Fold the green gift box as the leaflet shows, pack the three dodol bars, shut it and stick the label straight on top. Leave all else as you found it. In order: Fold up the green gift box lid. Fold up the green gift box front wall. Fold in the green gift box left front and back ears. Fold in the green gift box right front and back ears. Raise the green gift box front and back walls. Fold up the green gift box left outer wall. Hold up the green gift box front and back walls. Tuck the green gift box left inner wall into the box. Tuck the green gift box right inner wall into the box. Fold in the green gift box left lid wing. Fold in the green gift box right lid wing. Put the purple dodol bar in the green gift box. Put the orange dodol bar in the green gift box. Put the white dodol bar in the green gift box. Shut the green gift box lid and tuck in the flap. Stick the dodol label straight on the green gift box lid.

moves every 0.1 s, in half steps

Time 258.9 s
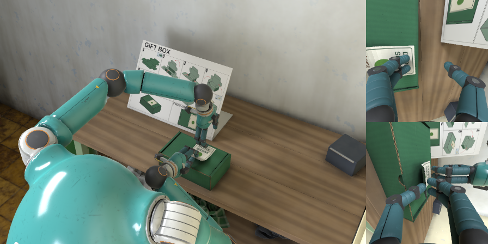C539 R509782549550539578521408532002t500489644i512508646m488508647e531796462 L525783576513597521553475581069t500544646i512458647m488458647e443712562

L502540496
Rt500501500 L498544496
L500536498i500497501m500497501
L502524502
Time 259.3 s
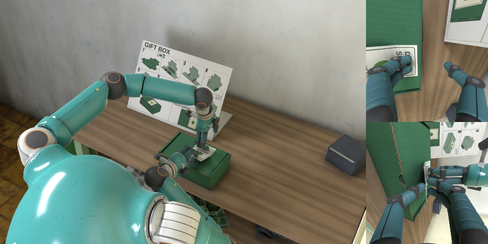C539 R508782549550538578521408532002t500489645i512508646m488508647e531796462 L524785575513597520553476581064t500544646i512462645m488462645e444714562

Rt500501499 L502518502i500493502m500493502
Rt500501499 L502516502504500498500i500492503m500492503
L502514502i500491502m500491502
Li500491502m500491502
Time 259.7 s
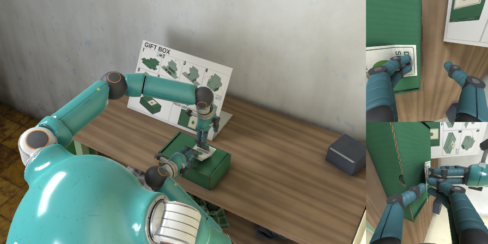C539 R509782549550538578521408532001t500490644i512508646m488508647e531796462 L525785575513597521553476581067t500544646i512460646m488460646e444714562

L500516500i500491502m500491502
Lm500491501
Li500491501m500491501
Rt500499500 Lm500491501
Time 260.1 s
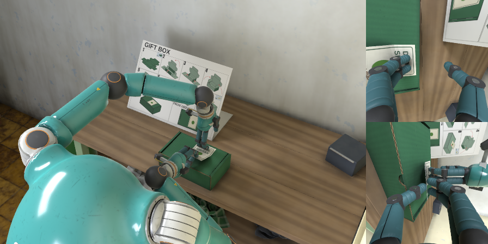C539 R509782549550538578521408532000t500491644i512508646m488508647e531796462 L525785575513597521553475581068t500544646i512459647m488459647e444714562

L498518496i500491501
R502504502 L495518491502500498500m500490500
R504506504 L492518485502500496500i500490500
R503508506 L490518481m500489500
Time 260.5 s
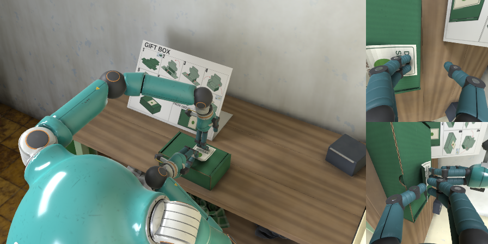C539 R509783549550538578521408532001t500490644i512508646m488508647e531796462 L524785574514597521553474581067t500544646i512460647m488459647e443713563

R504508504 L488518481i500488500m500489500
R504508504t500499501 L488518483i500487500m500488500
R504508504 L490518485502500500500i500487500
R504506504 L491518491i500487500
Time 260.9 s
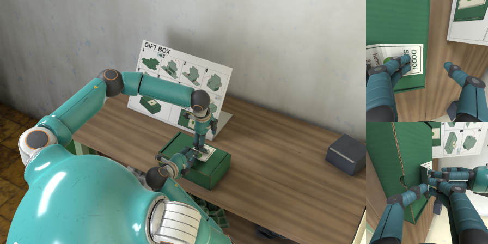C539 R509784550550538578521408532000t500493643i512508646m488509647e531796461 L523785571515596522552473581068t500544646i512459647m488458647e441713564

Rt500496502i500500499 L494518495i500487500
Lm500488500
Rt500495502m500500499 Li500487500
Rt500495503
Rt500494503
Li500487500m500489500
Rt500494503 Lm500489499
Rt500489503i500504501m500505501
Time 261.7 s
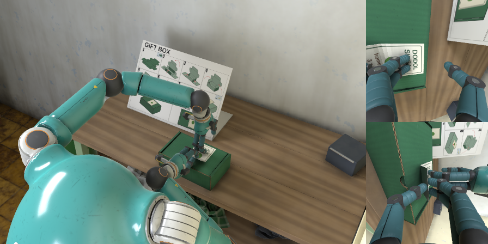C539 R509784550550538578521408532000t500492644i512509646m488509646e531796461 L522785571515596522552473581069t500544646i512458647m488457647e441713564

Rt500487503i500505501m500506501 Li500486499
Rt500485503i500505501
Rt500485503 Lm500491500
Rt500486503i500502500 Li500487500
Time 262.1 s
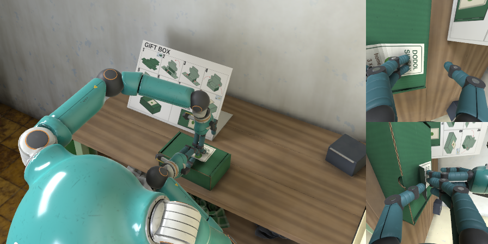C539 R509783550550538578521408532010t500487644i512513647m488514647e531796462 L522785571515596522552473581071t500544646i512457646m488455646e441713564

R500510500t500486503 Lm500492501
R498510498t500486503
R497512494t500486503 Lm500493501
R495512491
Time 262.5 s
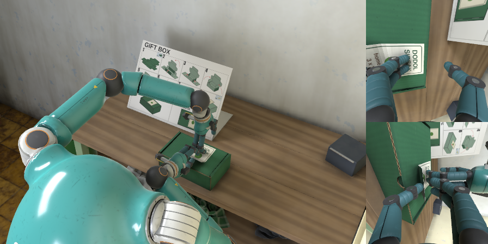C539 R509783550550538578521408532014t500484645i512515646m488515647e531796462 L522785571515596522552473581071t500544646i512457646m488455646e441713564

R493514489
R491514487t500488502 Lm500494501
R490514483
R486512478 Lm500495502
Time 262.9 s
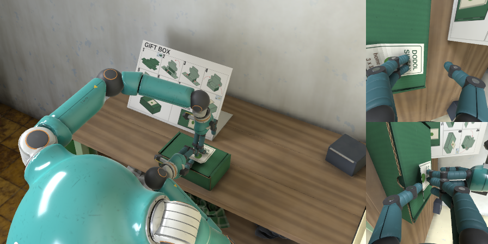C539 R508783548550538578521408532016t500482646i512515646m488515647e531797461 L522785571515597521553474581072t500544646i512456646m488454646e441713564

R485512476
R485512476t500490501e486512482 Li500491501m500498502
R485510476t500491501e480516480 Lm500501502
R490506483e478516479 Li500494501m500503502
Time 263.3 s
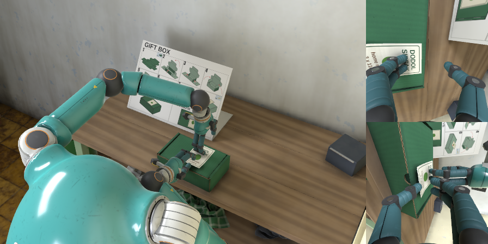C539 R505783544550538578521408532017t500480646i512515646m488515647e528799459 L522784570515597521553475581075t500544646i512453647m488451647e441713564

R495506491t500493501e480514484 Li500495500m500503501
Re481510486 Li500495500m500504501
Rt500494501e483510486 Li500496500m500505501
R500506500t500495502 Li500496500m500506501
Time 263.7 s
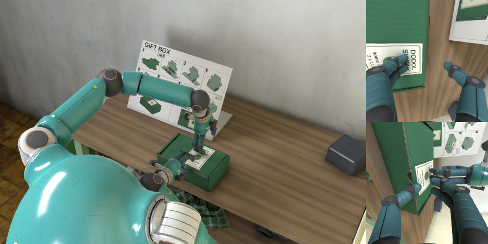C539 R505783543550538578521408532018t500480645i512515646m488515647e524801456 L522784570514597520553475581074t500544646i512454647m488452647e441713564

Re489506493 Li500497500m500507500
Rt500496502 Lm500507500
Li500497500m500507500
Rt500496501
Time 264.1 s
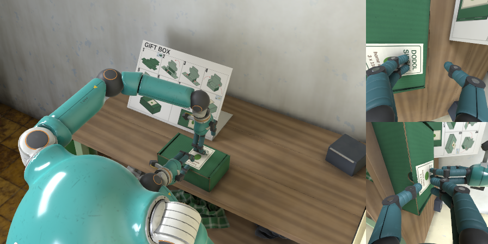C539 R505783543550538578521408532017t500481646i512515646m488515647e522802455 L522785570514597521553475581072t500544646i512455646m488455647e441713564

R506504499496500504500 Li500497501
R534492488483500510500t500497501e490502499 Li500497501m500506501
R563480475470502517500e468510500 Li500498501
R570484472470500519500t500502500e454512499
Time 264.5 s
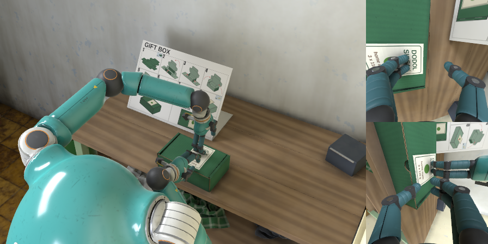C539 R512781539547550572527414542019t500478647i512515646m488515647e519803455 L522785570514597521553475581071t500544646i512455646m488456647e441713564

R565500475474500517500t500505499e458510499 Lm500507500
R552508482483502510500e482506496 Li500498501
R540512486491502505500e501502490 Li500499501
R523516494 Lm500507500
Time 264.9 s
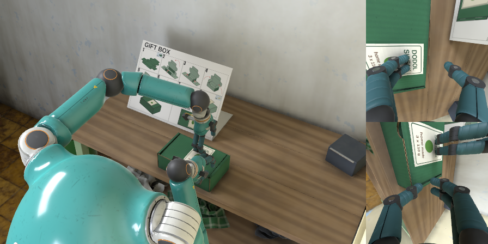C539 R523783534542564564535423554015t500483646i512515646m488515647e515804454 L522785570514597521553475581071t500544646i512456646m488456647e441713564

R508518499
R500512502 Li500499501
R502508502498500500500t500499500
R502506504t500497501 Lm500507500
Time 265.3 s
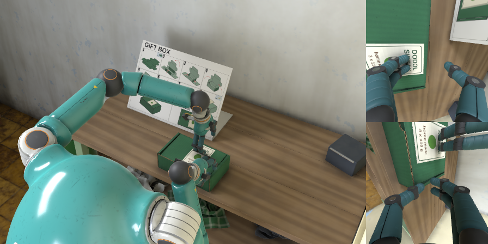C539 R524785534542564564535423554011t500487645i512515646m488515647e515805451 L522785570514597521553475581071t500544646i512456646m488456646e441713564

hold
Rt500496501 Li500499501
R502508504t500495502
R502512504t500494502
R502514502 Li500500502
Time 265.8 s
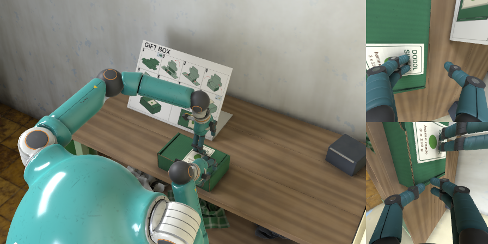C539 R524785534542564564535423554010t500488644i512515646m488515647e515805451 L522785570514597521553475581070t500544646i512456646m488457646e441713564

R502514504t500492503 Lm500508501
Rt500490504
R504514504t500488504 Lm500498500
R504514504t500487504 Lm500494500
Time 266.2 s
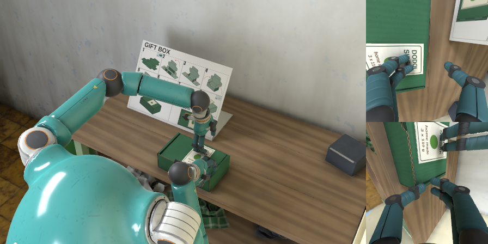C539 R523785534542564564535423554008t500490643i512515646m488515647e515805450 L522785570514597521553475581067t500544646i512456647m488463647e441713563

R504514504t500486505
Rt500484505
Rt500483505 Li500501502
Rt500482506 Li500502501m500498499
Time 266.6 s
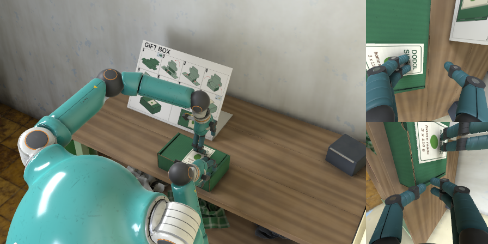C539 R523786534542564564535423554008t500489643i512515646m488515647e515805450 L522785570514597521553475581070t500544646i512456647m488458647e441713563

Rt500481506
Rt500480506
R504516504t500479506
L499516506
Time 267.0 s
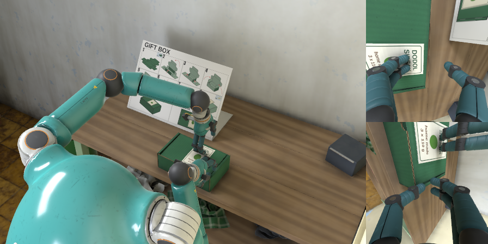C539 R523785534542564565535423554009t500488644i512515646m488515647e515805450 L522785570514597521553475581071t500544646i512456646m488457646e441713563

Rt500478506 L494514497
Rt500477505 L487510487i500502502
R504516504t500476505 L482508480m500500501
L481506476i500495501m500498501
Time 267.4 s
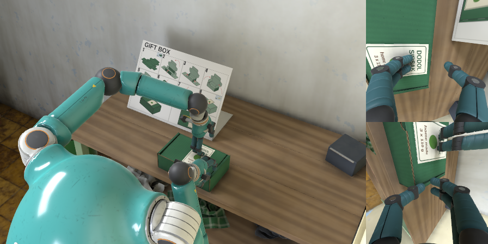C539 R524785534542564564535423554011t500487644i512515646m488515647e515805451 L520785567515596522553474581065t500544646i512464647m488459646e440712565

R504516504t500476505 L481506472i500492501
R502514504t500475505 L481506472i500491500m500497501
L481506474i500491500m500497501
R502516502t500476505 L481506474i500491500
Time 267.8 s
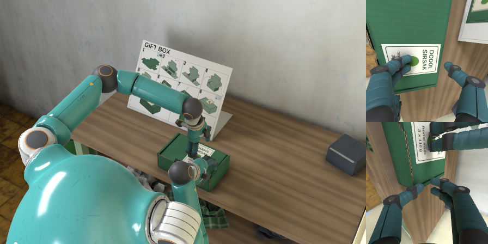C539 R524785534542564564535423554013t500485644i512515646m488515647e515805451 L516785561515596523553473581068t500544646i512460647m488458647e437710566

L479506475i500491500m500497500
R502516502 L478506481502500500500m500496500
R502514502 L474506495
Rt500477505 L473506511i500493500
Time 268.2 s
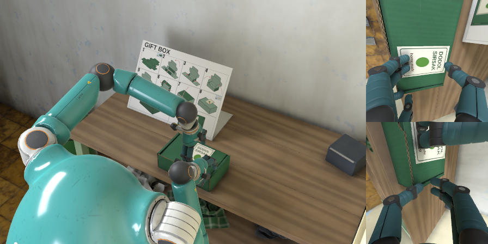C539 R524784534542564565535423554013t500484645i512515646m488515647e515805451 L511785557515596523553472580070t500544646i512457647m488456647e434709567

L485506526
Rt500478505 L502506536i500496500
Rt500479505 L515506544i500499500m500501500
L523508547i500502500m500502500
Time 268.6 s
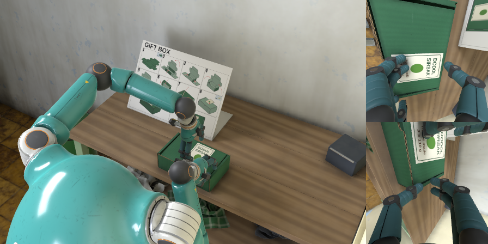C539 R524784534542564565535423553014t500484645i512515646m488515647e515805452 L511784563515596523553473581075t500544646i512449646m488455647e433710568

R500516500 L527506547i500505500
Rt500480505 L527506547i500507501
L529506549i500513501
R502514502t500480504 L529504544i500510501
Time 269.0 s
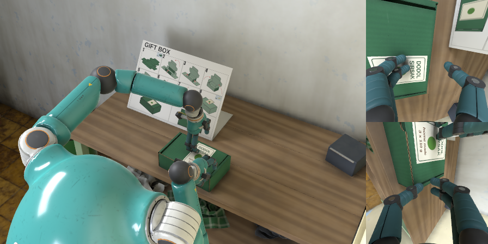C539 R524784534542564565535423553014t500484646i512515646m488515647e515805452 L517784573514596522553473581072t500544646i512452646m488456647e436713567

L531506532i500508501
Rt500481504 L530506515i500503500m500502500
L534508500i500499500
Rt500482503 L538508486
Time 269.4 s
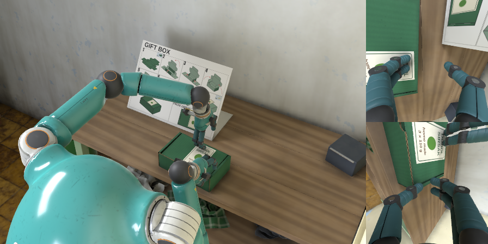C539 R524784534542564564535423554014t500484646i512515646m488515647e515805452 L523784576515596523553473581069t500544646i512459647m488457646e442715564

Rt500483503 L531506475m500501500
L519504470i500498500
L502506466
Rt500483504 L486506460i500497500m500498500
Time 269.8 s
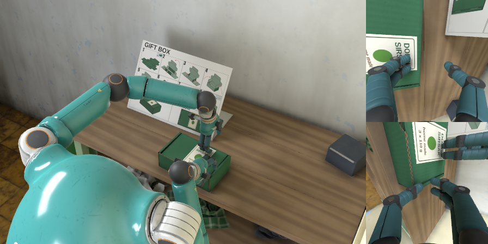C539 R524784534542564564535423554014t500484645i512515646m488515647e515805452 L527785570515596523553472580068t500544646i512459646m488459646e446715561

Rt500484504 L474506459
L472506459i500496501
L472506459i500495501m500497501
R502516500 L472506459m500496501
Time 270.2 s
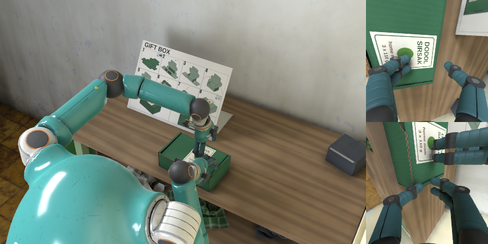C539 R524784534542564564535423554014t500484645i512515646m488515647e515805452 L522785561515596524553472580068t500544646i512459646m488459646e442713563

Rt500485504 L473508457
L474508459i500494500
L481506474m500496500
hold
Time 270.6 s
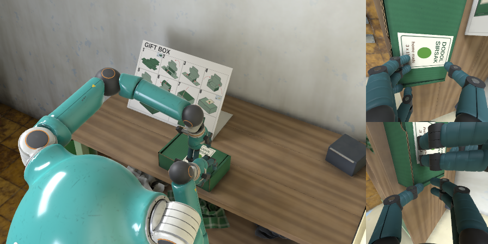C539 R524785534542564564535423554013t500485645i512515646m488515647e515805451 L517785553515596524553472580069t500544646i512458647m488458647e440712564

Li500494500m500496500
Rt500484504 L500506500m500496500
R502512502 L500504500
R502506502 L500484500m500496500
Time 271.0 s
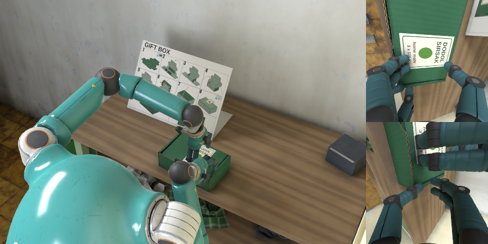C539 R524785534542564564535423554013t500485645i512515646m488515647e515805451 L516785553515596523553472580071t500544646i512455647m488456647e440712564

R502496502 L498462500
R500480500 L500464500i500501500m500501500
R500468498t500489503 Li500504500
R500474500t500495501 L500498500m500503500
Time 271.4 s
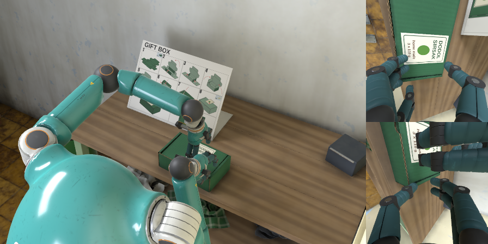C539 R524779534542565564535424554027t500471649i512515646m488515647e515804456 L516779553515596523553472580072t500544646i512455647m488455647e439709564

Rt500509498
Rt500512497
Rt500511497
hold
